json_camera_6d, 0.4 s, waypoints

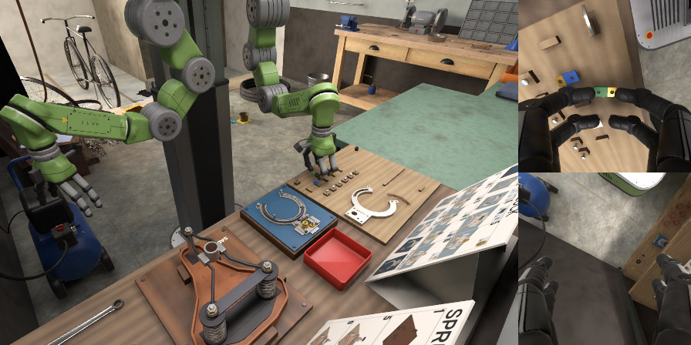R -508 81 774, -1 81 58, 96 17 -22, 126, tips 18 -74 147, 18 74 147, -18 74 147, -18 -74 147. L 194 1 937, 7 79 61, -38 -54 75, 21, tips 18 18 131, 18 -18 131, -18 -13 129, -18 13 128. Base. Camera 1365, 1 -82 -58
{"right": {"position": [-0.508, 0.081, 0.774], "rotation": [0.282, -0.556, 0.782, 0.959, 0.173, -0.223], "gripper": 0.126, "thumb": [0.018, -0.074, 0.147], "index": [0.018, 0.074, 0.147], "middle": [-0.018, 0.074, 0.147], "ring": [-0.018, -0.074, 0.147]}, "left": {"position": [0.194, 0.001, 0.937], "rotation": [-0.923, 0.282, -0.263, -0.379, -0.540, 0.751], "gripper": 0.021, "thumb": [0.018, 0.018, 0.131], "index": [0.018, -0.018, 0.131], "middle": [-0.018, -0.013, 0.129], "ring": [-0.018, 0.013, 0.128]}, "base": [0.000, 0.000, 0.000]}

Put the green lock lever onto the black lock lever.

{"right": {"position": [-0.508, 0.081, 0.774], "rotation": [0.282, -0.556, 0.782, 0.959, 0.173, -0.223], "gripper": 0.126, "thumb": [0.018, -0.074, 0.147], "index": [0.018, 0.074, 0.147], "middle": [-0.018, 0.074, 0.147], "ring": [-0.018, -0.074, 0.147]}, "left": {"position": [0.179, 0.017, 0.887], "rotation": [-0.994, 0.006, 0.113, 0.089, -0.576, 0.812], "gripper": 0.006, "thumb": [0.018, 0.015, 0.129], "index": [0.018, -0.013, 0.128], "middle": [-0.018, -0.013, 0.128], "ring": [-0.018, 0.012, 0.128]}, "base": [0.000, 0.000, 0.000]}
